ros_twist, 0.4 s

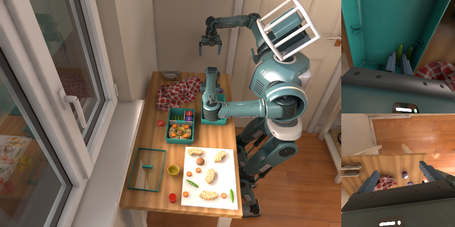R 359 -402 153, 0 -1 -100, -98 -19 1, 110. L 356 -89 18, 1 0 -100, 100 -1 1, 14. Base. Camera 438 1136 1099, 9 -71 -70, -100 -10 -3

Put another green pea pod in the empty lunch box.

right_twist: {linear: {x: 0.000, y: 0.000, z: 0.000}, angular: {x: 0.00, y: 0.00, z: 0.00}}
right_gripper: {position: 0.110}
left_twist: {linear: {x: -0.002, y: 0.000, z: 0.013}, angular: {x: 0.00, y: 0.00, z: 0.00}}
left_gripper: {position: 0.029}
cmd_vel: {linear: {x: 0.000, y: 0.000}, angular: {z: 0.000}}
